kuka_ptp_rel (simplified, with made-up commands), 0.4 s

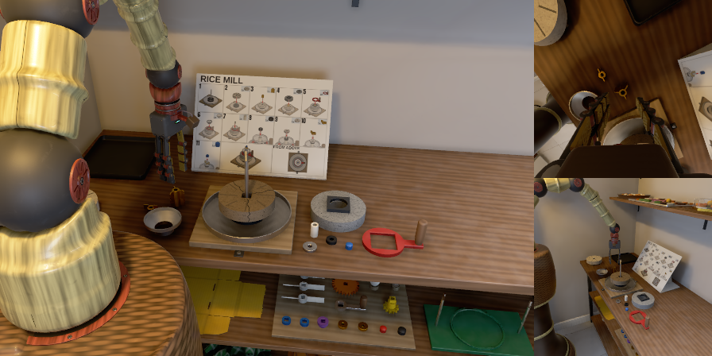R joints 10 39 32 72 0 36 -62, 676 -108 120, 1 -1 -100, 80 -60 1, 54. Torso joints 396. Base. Camera -502 -225 840, 84 -9 -54, -11 -99 1

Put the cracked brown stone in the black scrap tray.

PTP_REL {A1 0.91, A2 -5.75, A3 2.40, A4 5.17, A5 0.04, A6 -5.19, A7 -1.67}
GRIP(56.7)
